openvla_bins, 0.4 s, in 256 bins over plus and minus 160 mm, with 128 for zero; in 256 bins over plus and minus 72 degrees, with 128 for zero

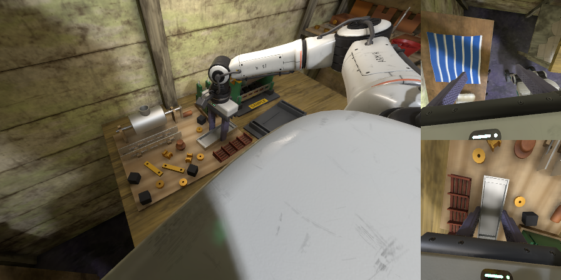R 28 -28 683, 0 64 77, -65 -58 49, 54. L -561 220 126, 0 64 77, 69 -55 46, 128. Base. Head -46 50. Camera 533, 0 -64 -77

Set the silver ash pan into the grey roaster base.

147 102 107 128 128 128 92 128 128 128 128 128 128 255 128 128 128 128 128
